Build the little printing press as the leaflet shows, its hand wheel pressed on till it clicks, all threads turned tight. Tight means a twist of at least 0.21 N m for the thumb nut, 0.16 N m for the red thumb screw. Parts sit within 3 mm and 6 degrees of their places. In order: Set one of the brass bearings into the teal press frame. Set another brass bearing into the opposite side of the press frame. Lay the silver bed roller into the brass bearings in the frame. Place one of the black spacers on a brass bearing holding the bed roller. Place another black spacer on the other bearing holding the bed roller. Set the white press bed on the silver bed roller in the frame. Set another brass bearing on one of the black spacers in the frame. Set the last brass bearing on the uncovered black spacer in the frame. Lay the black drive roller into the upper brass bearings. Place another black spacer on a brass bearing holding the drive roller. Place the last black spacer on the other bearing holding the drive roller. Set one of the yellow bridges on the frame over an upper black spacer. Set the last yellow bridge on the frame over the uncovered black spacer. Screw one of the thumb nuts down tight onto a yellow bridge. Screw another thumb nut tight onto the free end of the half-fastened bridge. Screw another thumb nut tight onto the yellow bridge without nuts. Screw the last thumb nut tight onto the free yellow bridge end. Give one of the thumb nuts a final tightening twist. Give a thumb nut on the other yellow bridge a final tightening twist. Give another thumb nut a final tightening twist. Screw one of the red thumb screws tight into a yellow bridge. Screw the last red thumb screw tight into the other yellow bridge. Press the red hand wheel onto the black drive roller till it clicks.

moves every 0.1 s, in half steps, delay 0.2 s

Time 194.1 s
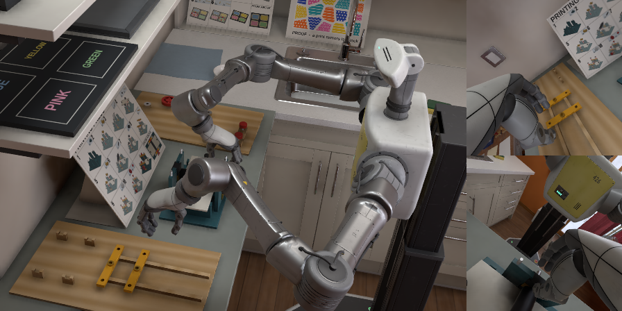C537 R516774601500600501599500489030t514526634i524571635m507572635r489572631e542725667 L476763514500600501598500480039t514477634i525422635m507421635r488422631e568734450

R510446575498558499500 L391560526t500490498i500506499m500504499
R509466576498566499500 L400568524t500501500i500499500m500500501
R509478569500570500500i500500501e550482597 L423572518m500499501
R509482565500570500500e556482594 L449572510
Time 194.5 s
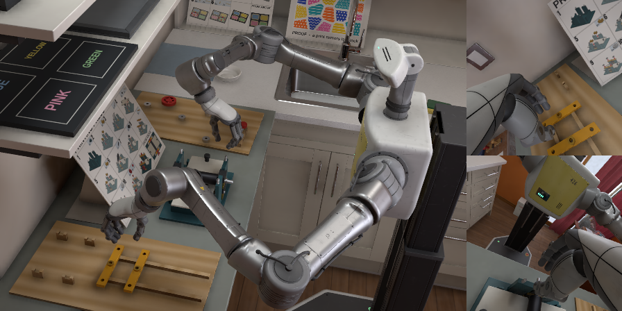C537 R517761613500600501590500456028t515529634i524572635m507572635r489573631e548715682 L453775519501600501598499479026t516468633i525428634m507425634r488423631e550747463

R509482560498570499500e562480589 L476556501
R510486563498570499500 L493536500
R509488565500572500500 L502518501
R507490564499572502500
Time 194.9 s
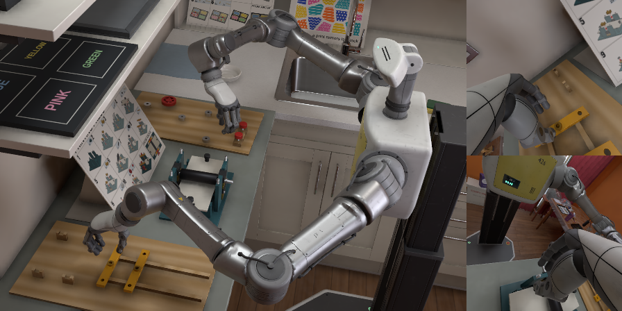C537 R517758625500600501561501421028t515529634i524572636m507572635r489573631e560711703 L443788521501600501598499479036t514475634i525423635m507423636r488423631e543756471

R507492561499570502500e578478563
R507492561499570502500e579474554
R508492559499570502500e581476548
R508492559500570500500e579478540
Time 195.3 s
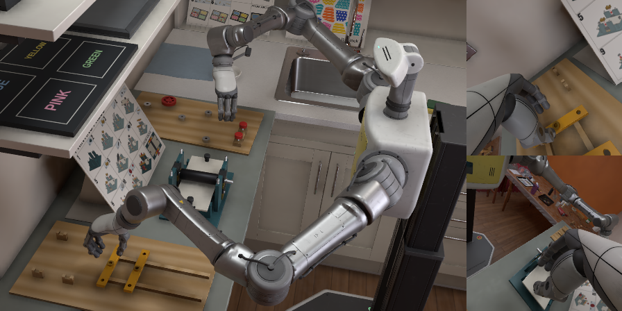C537 R519755640500600501506501400028t515529634i524572636m507572635r489573631e577706720 L442791521500600500598500479036t514475634i525423635m507423636r488423631e543757471

R508492559500570500500e576478533
R508492559499570502500e575480528
R508494559501570503500
R508496559502570501500
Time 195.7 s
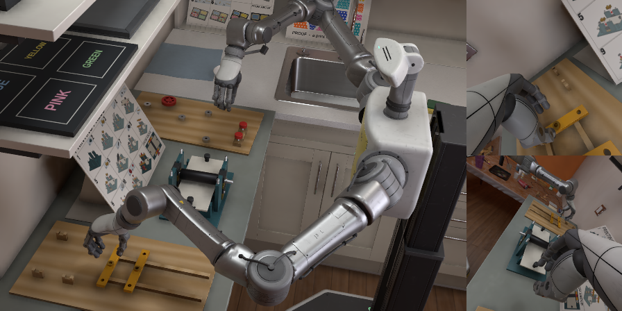C537 R519754652501600500455501411028t515529634i524572636m507572635r489573631e595700729 L442791521500600500598500479036t514475634i525423635m507423636r488423631e543757471

R507496561502568501500
R506496563502570501500
R507498564502570501500
R508500566502570501500
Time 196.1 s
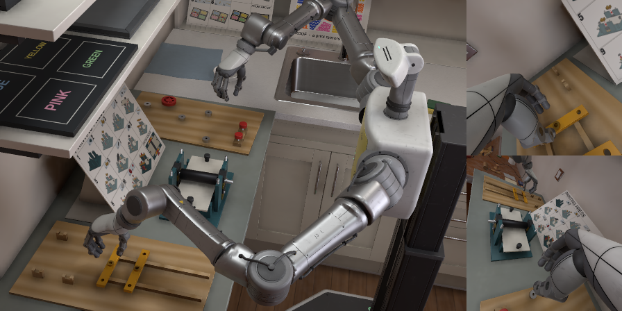C537 R521753665501600500416500445028t515529634i524572636m507572635r489573631e610698734 L442791521500600500598500479036t514475634i525423635m507423636r488423631e543757471

R507504568502568501500
R507508568502566501500e514502504
R507514564503556499500
R506520554503542499500
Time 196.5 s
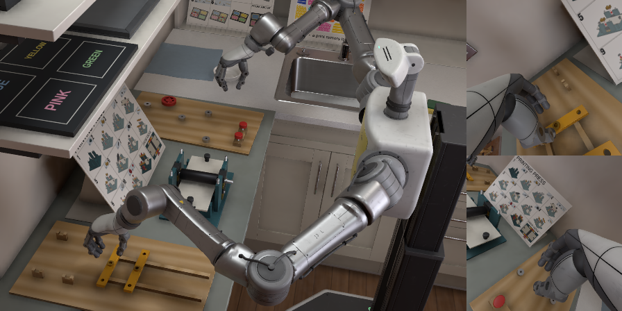C537 R522754679500600499400500493028t515529634i524572636m507572635r489573631e618700737 L442791521500600500598500479036t514475634i525423635m507423636r488423631e543757472

R504524535503522499500
R503522518503508499500
R501512506
hold
